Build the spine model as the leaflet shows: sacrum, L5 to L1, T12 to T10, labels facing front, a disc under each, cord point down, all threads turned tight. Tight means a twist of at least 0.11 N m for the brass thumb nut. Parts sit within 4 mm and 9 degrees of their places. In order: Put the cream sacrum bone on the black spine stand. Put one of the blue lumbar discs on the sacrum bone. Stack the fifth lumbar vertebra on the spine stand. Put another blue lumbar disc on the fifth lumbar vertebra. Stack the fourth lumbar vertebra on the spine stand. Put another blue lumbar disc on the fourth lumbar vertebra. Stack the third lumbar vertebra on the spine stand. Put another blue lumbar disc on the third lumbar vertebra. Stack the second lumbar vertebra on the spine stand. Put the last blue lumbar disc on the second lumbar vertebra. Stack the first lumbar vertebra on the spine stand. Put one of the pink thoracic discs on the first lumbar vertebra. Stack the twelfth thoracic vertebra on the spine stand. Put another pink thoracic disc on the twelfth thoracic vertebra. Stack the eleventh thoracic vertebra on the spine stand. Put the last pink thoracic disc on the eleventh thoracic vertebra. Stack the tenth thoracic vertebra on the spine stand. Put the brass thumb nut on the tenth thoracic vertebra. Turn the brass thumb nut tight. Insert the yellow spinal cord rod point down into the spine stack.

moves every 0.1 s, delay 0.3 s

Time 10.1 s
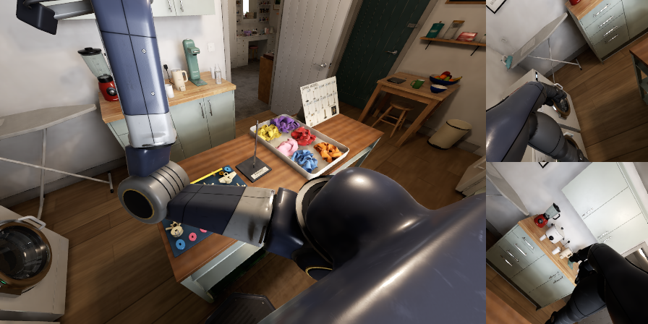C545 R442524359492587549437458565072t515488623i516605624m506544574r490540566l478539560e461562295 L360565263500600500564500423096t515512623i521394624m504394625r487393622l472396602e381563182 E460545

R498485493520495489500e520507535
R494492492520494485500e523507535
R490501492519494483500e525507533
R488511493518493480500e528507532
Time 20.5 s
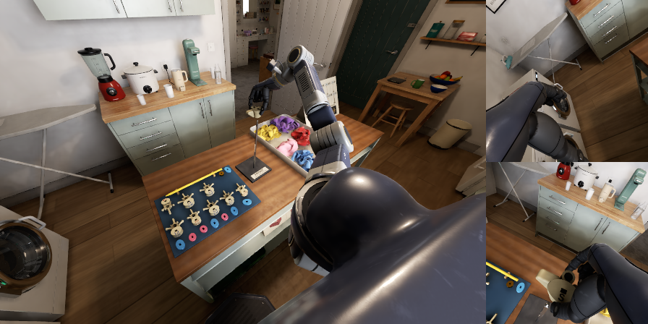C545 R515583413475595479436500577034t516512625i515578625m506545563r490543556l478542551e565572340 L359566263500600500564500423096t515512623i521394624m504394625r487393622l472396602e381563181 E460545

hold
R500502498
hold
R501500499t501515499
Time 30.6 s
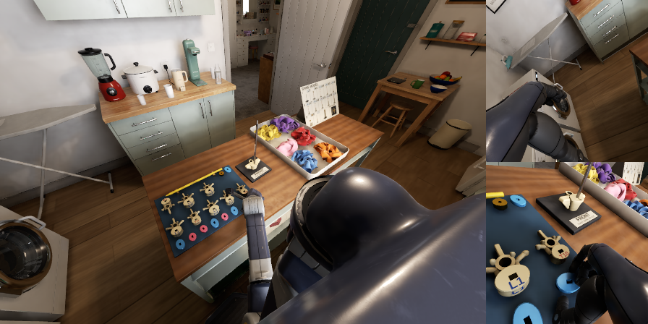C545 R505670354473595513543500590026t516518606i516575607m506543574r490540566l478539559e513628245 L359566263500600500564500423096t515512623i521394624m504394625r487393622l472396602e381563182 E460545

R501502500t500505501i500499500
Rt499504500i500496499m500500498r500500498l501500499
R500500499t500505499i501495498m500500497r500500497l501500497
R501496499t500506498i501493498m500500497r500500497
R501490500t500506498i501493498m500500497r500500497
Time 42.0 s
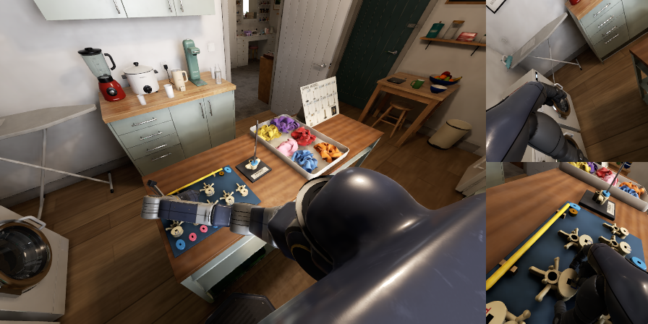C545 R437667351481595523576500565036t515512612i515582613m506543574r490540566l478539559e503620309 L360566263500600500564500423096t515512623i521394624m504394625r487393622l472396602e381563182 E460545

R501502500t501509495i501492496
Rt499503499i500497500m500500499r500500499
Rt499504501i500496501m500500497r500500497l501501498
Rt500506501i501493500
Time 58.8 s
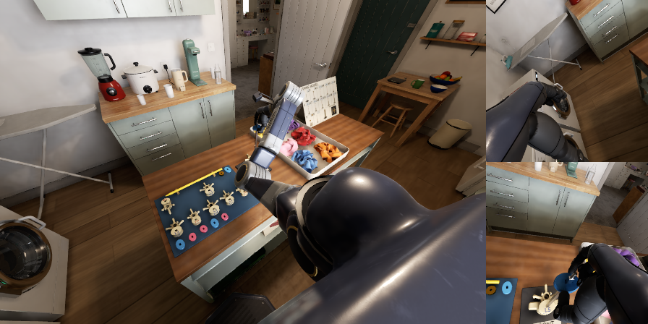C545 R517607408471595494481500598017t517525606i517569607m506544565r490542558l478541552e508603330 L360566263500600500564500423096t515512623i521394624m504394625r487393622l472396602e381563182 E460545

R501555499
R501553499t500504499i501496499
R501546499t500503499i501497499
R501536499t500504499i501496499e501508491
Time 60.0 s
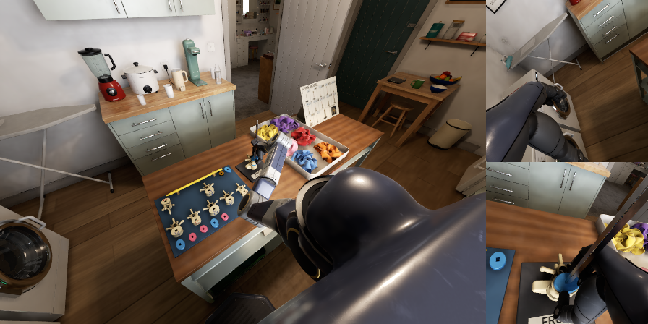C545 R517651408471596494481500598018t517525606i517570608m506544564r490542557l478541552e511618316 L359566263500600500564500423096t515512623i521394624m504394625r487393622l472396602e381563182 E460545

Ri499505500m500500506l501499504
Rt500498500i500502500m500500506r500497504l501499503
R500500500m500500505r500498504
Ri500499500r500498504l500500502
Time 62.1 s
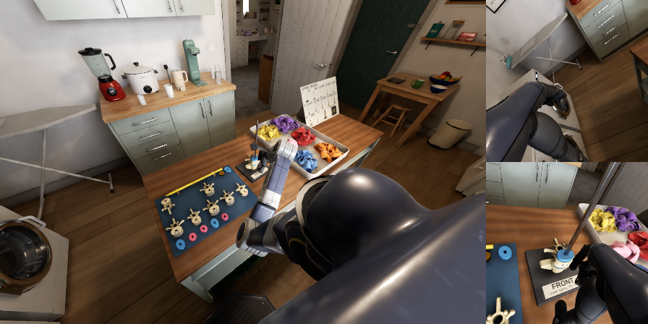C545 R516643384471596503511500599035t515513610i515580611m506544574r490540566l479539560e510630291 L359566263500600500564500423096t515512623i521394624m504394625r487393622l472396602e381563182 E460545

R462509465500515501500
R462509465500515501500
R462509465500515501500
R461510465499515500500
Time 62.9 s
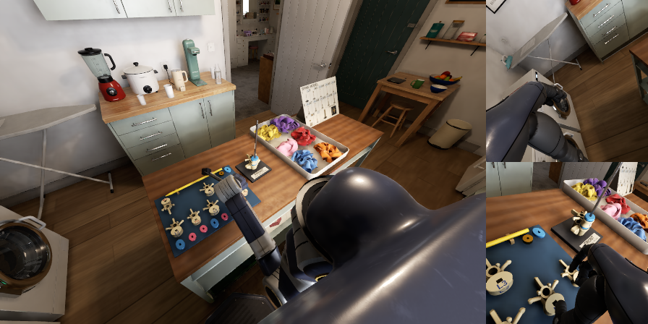C545 R485650356475596515551500586035t515513610i515580611m506544574r490540566l479539560e529636270 L359565263500600500564500423096t515512623i521394624m504394625r487393622l472396602e381563182 E460545

R478518480499509500500
R490518491
R498512497
R501505499500500500500
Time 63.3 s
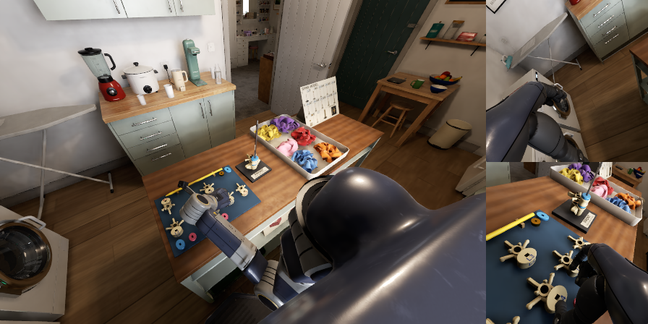C545 R469655343478595520567500574035t515513610i515580611m506544574r490540566l479539560e523635269 L359566263500600500564500423096t515512623i521394624m504394625r487393622l472396602e381563182 E460545

hold
hold
R501506500500501501500
R501512500500502501500
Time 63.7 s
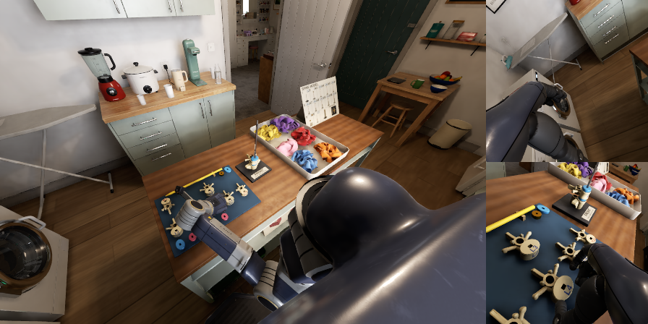C545 R468659342479596520569500573035t515513610i515580611m506544574r490540566l479539560e522635269 L359566263500600500564500423096t515512623i521394624m504394625r487393622l472396602e381563182 E460545

R501517500500502500500
R500517500
R501514500
R501509500
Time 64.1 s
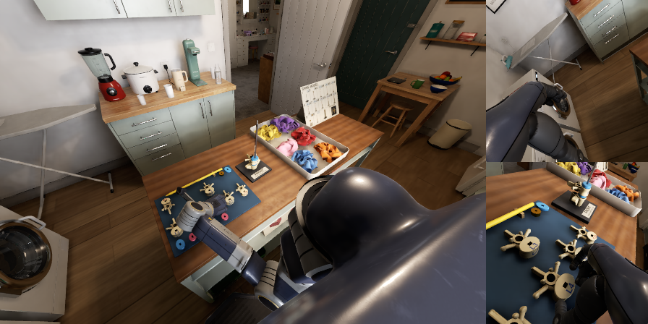C545 R468664342479595521570500571035t515513610i515580611m506544574r490540566l479539560e523635269 L359566263500600500564500423096t515512623i521394624m504394625r487393622l472396602e381563182 E460545

R501505499
Rm500500501
hold
Rt501504496i501496496
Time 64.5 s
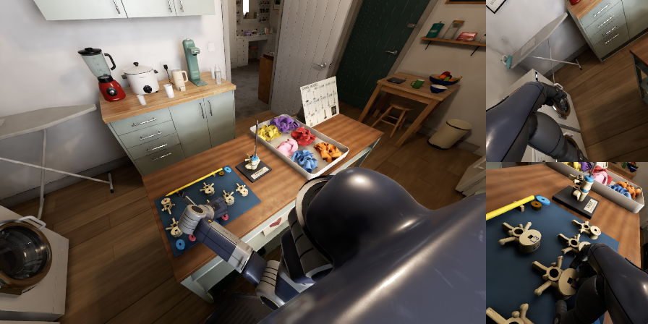C545 R468667342479595521570500571035t515513610i515580611m506544573r490540566l479539560e524636269 L359566263500600500564500423096t515512623i521394624m504394625r487393622l472396602e381563182 E460545

Rt501509497i501494498
Rt500503500i500498500m500500501l500500499
R501502500t500504501i500496500m500500498r500501498l500500497
Rt500505500i501493498m500500497r500500497
Rr500500497
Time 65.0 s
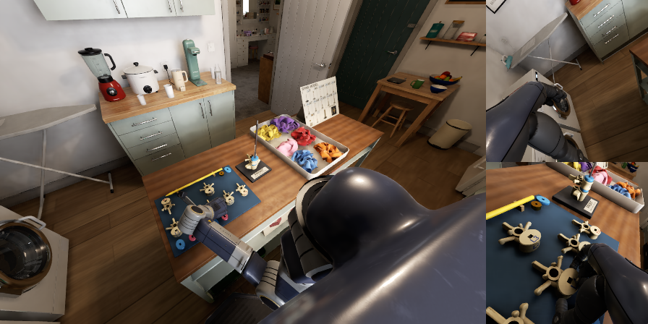C545 R468667342479596521570500571028t516518608i516577609m506543573r490540566l479539560e524636269 L359566263500600500564500423096t515512623i521394624m504394625r487393622l472396602e381563182 E460545

Rm500500497r500500497l501501498
Rt501508496i501493496m500500497r500500497l501501498
Rm500500497r500500497l501501498
R501496500i501493497m500500497r500500497l500500498
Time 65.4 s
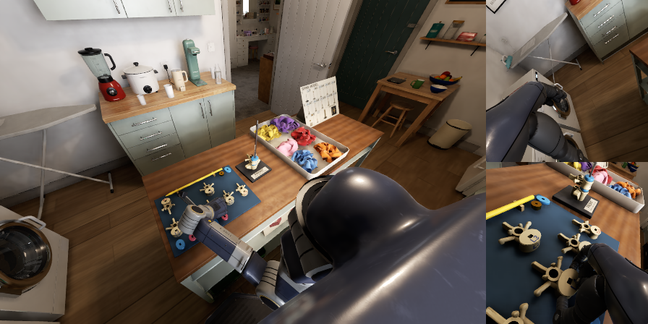C545 R468667342479596521570500571027t516518609i516576609m506544570r490540563l479540556e524636269 L359566263500600500564500423096t515512623i521394624m504394625r487393622l472396602e381563182 E460545

R501490500m500500497l500500498
R502480501m500500497r500501497l500500498
R506472503
R514465509t499507498m500501498l500501498
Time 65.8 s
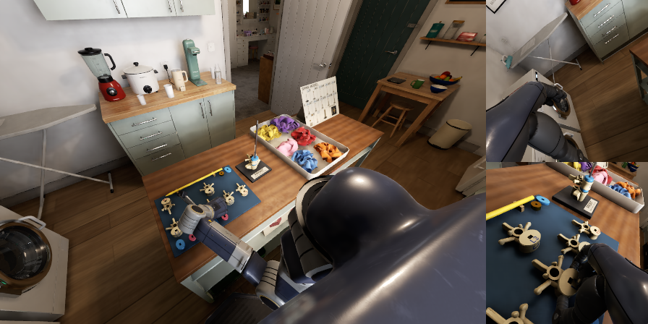C545 R468665342479596521570500571026t517519607i516575608m506544566r490540559l479540554e523636269 L359566263500600500564500423096t515512623i521394624m504394625r487393622l472396602e381563182 E460545

R521461516
R525459520r500501499e483497500
R527460521
R528461520
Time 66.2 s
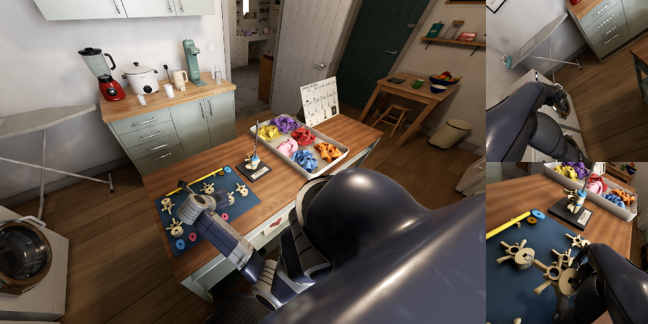C545 R473651346479596521570500571027t516519607i516575608m506545564r490541557l478541551e520635270 L359566263500600500564500423096t515512623i521394624m504394625r487393622l472396602e381563182 E460545

R528461520500499500500m500500499r499501499
R528461521
R528461521
R528461521
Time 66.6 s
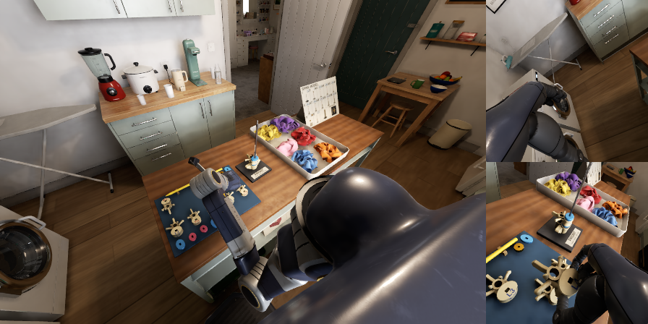C545 R485633355479596520570501572027t516519607i516576608m506545563r490542556l478541551e509632272 L359566263500600500564500423096t515512623i521394624m504394625r487393622l472396602e381563182 E460545

R528461521
R527461521
R527461521
R528463522501499500500
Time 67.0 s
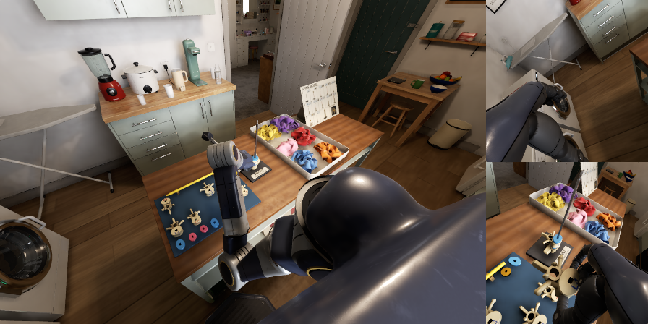C545 R497615364478596520570501572027t516519607i516576608m506545563r490542556l478541551e495625284 L359566263500600500564500423096t515512623i521394624m504394625r487393622l472396602e381563182 E460545

R527465525
R526468531
R525473536
R523479541
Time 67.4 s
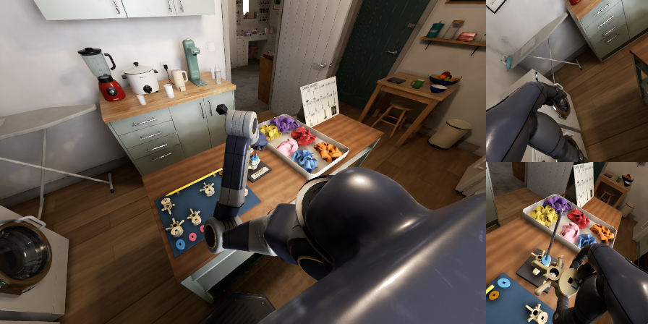C545 R507600373478596520569501572027t516519607i516576608m506545563r490542556l478541551e487616297 L360566263500600500564500423096t515512623i521394624m504394625r487393622l472396602e381563182 E460545

R521485545500499500500
R517492547e509476529
R514497546501500500500e510480523
R510500536
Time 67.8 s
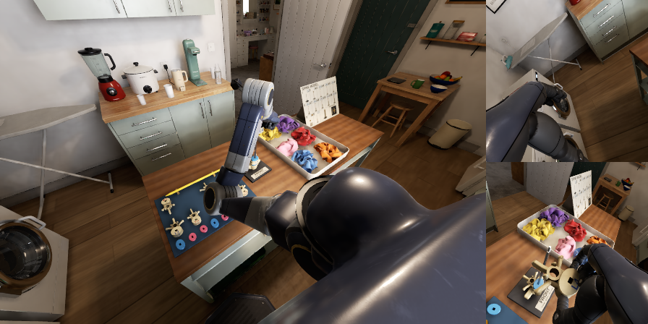C545 R518588392478596519568501573027t516519607i516576608m506545563r490542556l478541551e488599319 L360566263500600500564500423096t515512623i521394624m504394625r487393622l472396602e381563182 E460545

R506502524
R503502511
hold
R500500499
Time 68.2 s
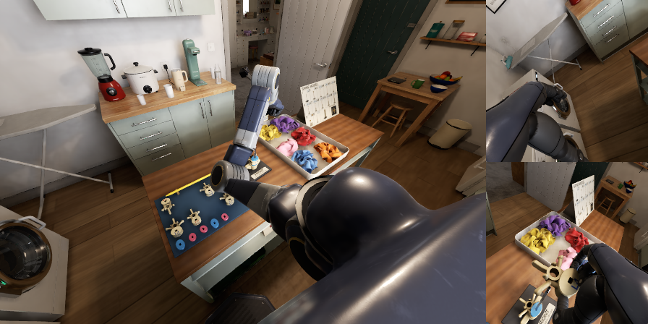C545 R523587407479596519568501573027t516519607i516576608m506545563r490542556l478541551e491592327 L360566263500600500564500423096t515512623i521394624m504394625r487393622l472396602e381563181 E460545

hold
R499501499
R492501498
R486502497
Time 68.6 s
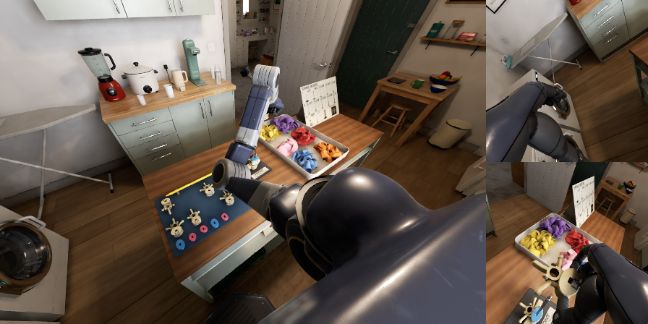C545 R523588409478596520568500573027t516519607i516576608m506545563r490542556l478541551e492592328 L360566263500600500564500423096t515512623i521394624m504394625r487393622l472396602e381563182 E460545

R485505497500500501500
R488507497
R494507498
R499506499
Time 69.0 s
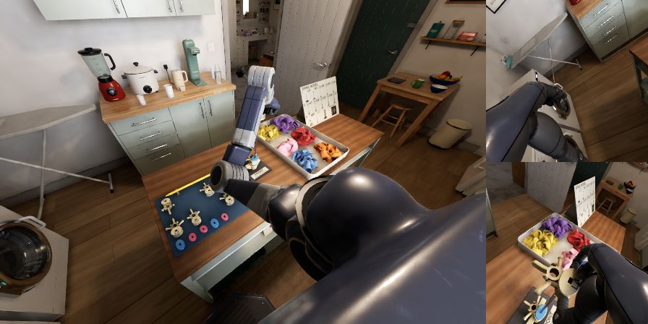C545 R518589409478596520568501573027t516519607i516576608m506545563r490542556l478541551e490593326 L360566263500600500564500423096t515512623i521394624m504394625r487393622l472396602e381563182 E460545

R501504499
hold
hold
hold
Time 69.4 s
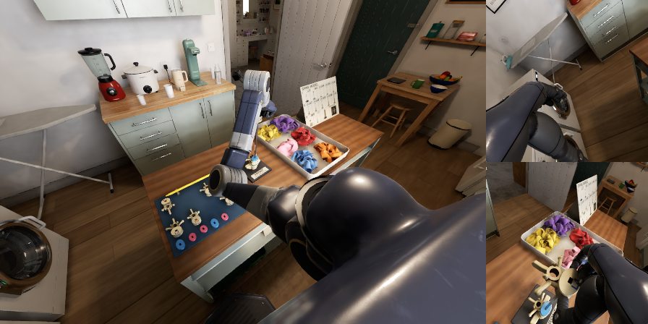C545 R516591408478595520568501573027t516519607i516576608m506545563r490542556l478541551e490594325 L360566263500600500564500423096t515512623i521394624m504394625r487393622l472396602e381563182 E460545

R501505499
R501510499
R501513499
R501514500
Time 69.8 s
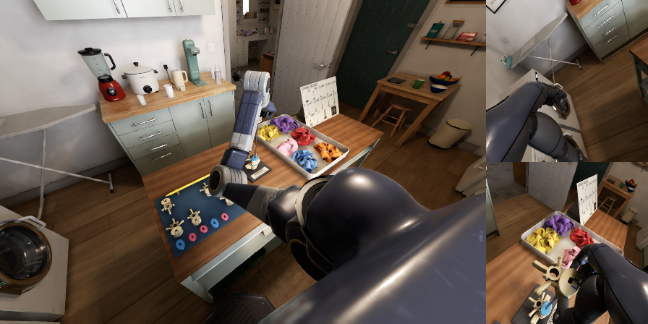C545 R516592408478595520568501573027t516519607i516576608m506545563r490542556l478541551e490595324 L360566263500600500564500423096t515512623i521394624m504394625r487393622l472396602e381563182 E460545

R501520500
R500529499
R500541499
R500550499
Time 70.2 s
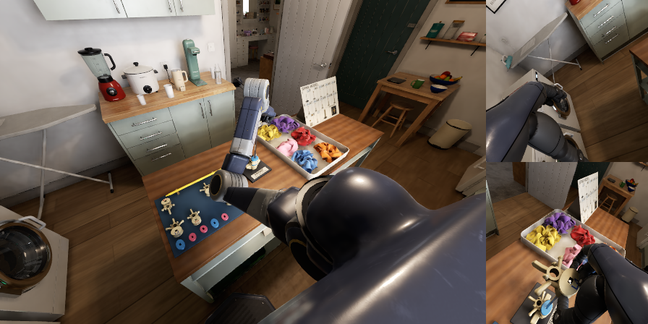C545 R516597408478595520569501573027t516519607i516576608m506545563r490542556l478541551e490598323 L360566263500600500564500423096t515512623i521394624m504394625r487393622l472396602e381563182 E460545

R500554499
R500554499e507524478
R501554499
R501552499
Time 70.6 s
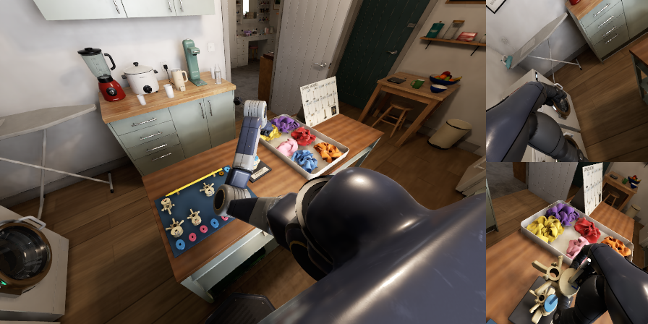C545 R516615408478595520568501573027t516519607i516576608m506545563r490542556l478541551e493607316 L359566263500600500564500423096t515512623i521394624m504394625r487393622l472396602e381563182 E460545

R500544499
R500534499
R501522499
R501513499t501505499i501495499r500501500
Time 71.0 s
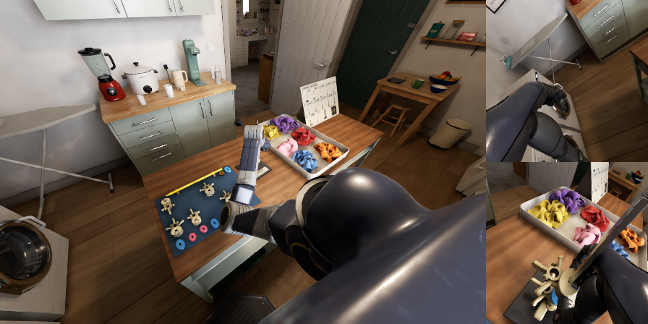C545 R516638408478596520568501573027t516519607i516576608m506545563r490542556l478541551e497617307 L359566263500600500564500423096t515512623i521394624m504394625r487393622l472396602e381563182 E460545

Rt500502500i500498500
Rt500499500i500501500r500499500
R500502499t499498500i500502500r500499500
Rt499497501i499503501
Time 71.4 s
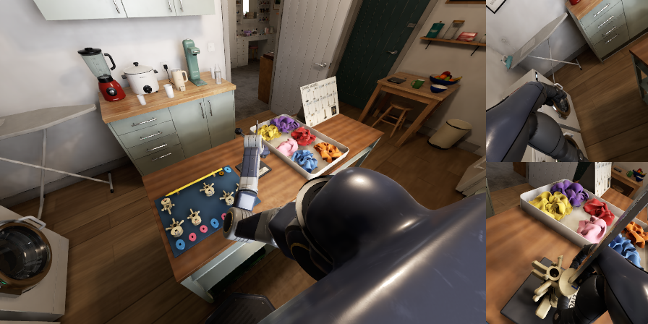C545 R516646408478595520568501573027t516519607i516576608m506545562r490542556l478541551e499621304 L359566263500600500564500423096t515512623i521394624m504394625r487393622l472396602e381563182 E460545

Rt499496504i499504504
Rt499495505i499504505m500499505r500500503l500500503
Rr500499504l500499503
Rm500499511r500499507l501498506
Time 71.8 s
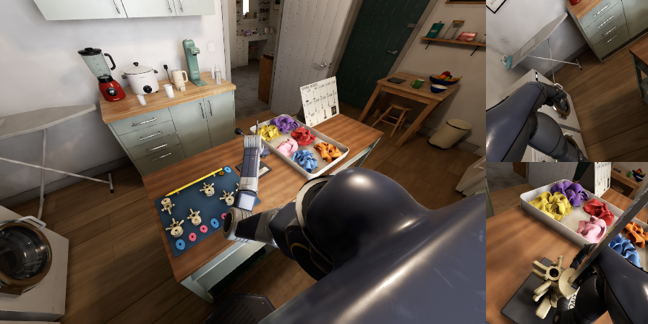C545 R516646408478595520568501573031t515516608i516579609m506545562r490542556l478541551e499621304 L359566263500600500564500423096t515512623i521394624m504394625r487393622l472396602e381563182 E460545

Rm500500508l500499503
R501502500m500500507r500500504l500500503
Rm500501508r500500502l500500502
Rm500501509r500500502
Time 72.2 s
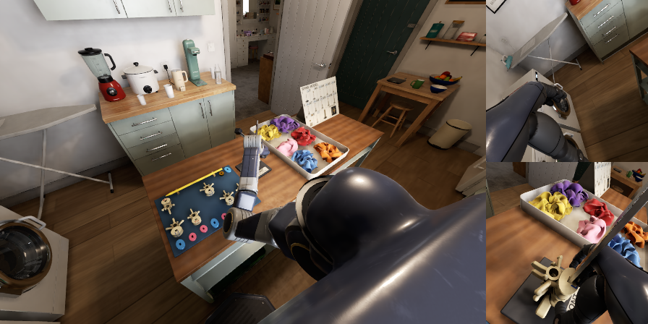C545 R516646408478595520568501573036t515512612i515582613m506543570r490541562l478540556e499621304 L359566263500600500564500423096t515512623i521394624m504394625r487393622l472396602e381563182 E460545

hold
Rr500500501l501500501
R502503499
R504495498m499501504
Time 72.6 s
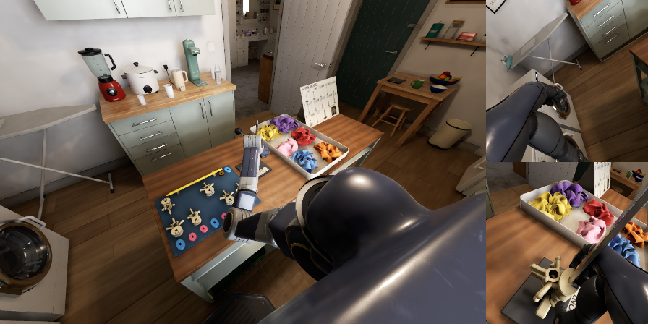C545 R516645408478595520568500573036t515512612i515582613m507543576r490540565l478540558e499621304 L359566263500600500564500423096t515512623i521394624m504394625r487393622l472396602e381563182 E460545

R507486493t501503496i500497496m499501500l500499501
R513479481501497500500t501504499i501496499m500500495
R515480467500494500500t501510498i501490498r500500497l500500498
R501492461500489500500t500501498i500500498r500500501l501500500
R484504461500484500500t500502500i500498499m500499498r500499500
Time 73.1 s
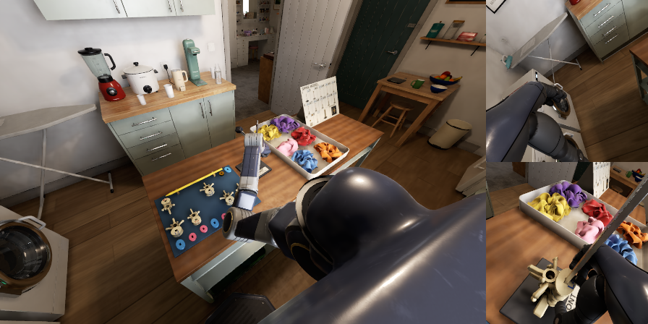C545 R518641406478595520568501573034t515513610i515580611m506544579r490540566l479539559e499621302 L359566263500600500564500423096t515512623i521394624m504394625r487393622l472396602e381563181 E460545

R476510463500481500500t500504500i500496499m500500497r500500498l500501498
R475510464499481500500t500497499i500502499m500500499r500500501l500500501
R475510464499481501500m500500501r500500501l500500501
R475511464500480501500
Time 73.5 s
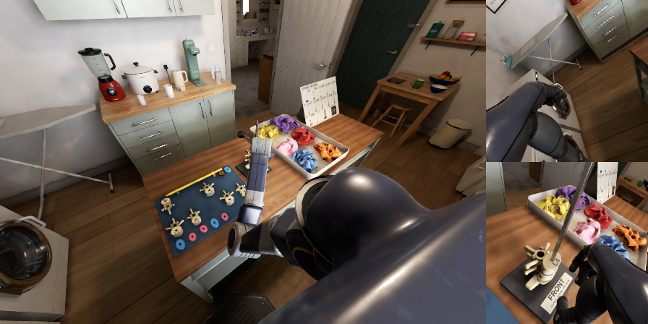C545 R517638392475595517556500583028t515517609i516577610m506544575r490540566l479539559e504627293 L359565263500600500564500423096t515512623i521394624m504394625r487393622l472396602e381563182 E460545

R475511465500480500500
R475511466499481500500
R475511466499481501500
R475510465500481501500
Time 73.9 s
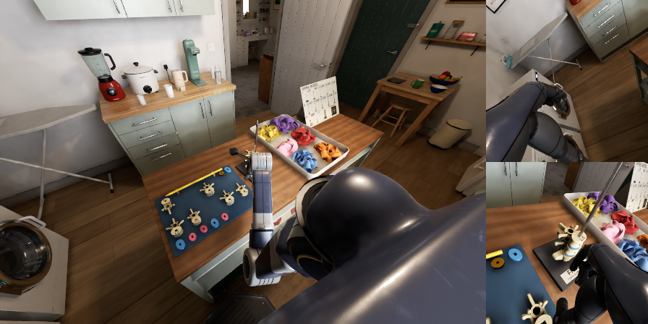C545 R504643374472596508527500596031t515515608i516579609m506544574r490540566l479539560e520635276 L359566263500600500564500423096t515512623i521394624m504394625r487393622l472396602e381563182 E460545

R475510465500481500500
R475511465499481500500
R475511465499481501500
R475510465500481501500
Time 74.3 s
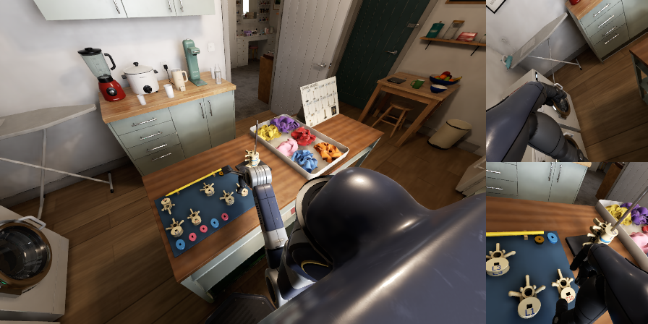C545 R493647359471596500499500600032t516514608i516579609m506544574r490540566l479539560e536636268 L359566263500600500564500423096t515512623i521394624m504394625r487393622l472396602e381563182 E460545

R475510465500481500500e527495498
R475511465500482500500
R475513465500482500500
R476515466499483500500
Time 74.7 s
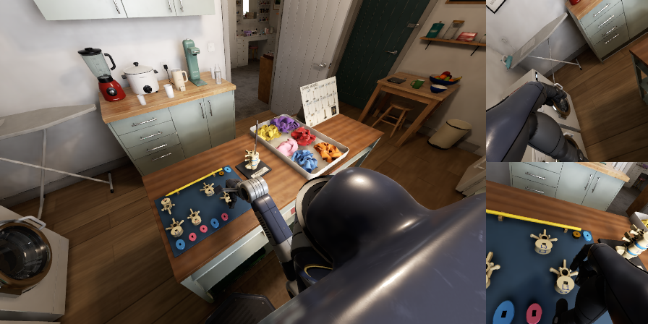C545 R482651343472596491471500596032t515514608i516579609m506544574r490540566l479539560e548634265 L359566263500600500564500423096t515512623i521394624m504394625r487393622l472396602e381563182 E460545

R484519476499488501500
R493520488500494501500
R498513496
R500505499
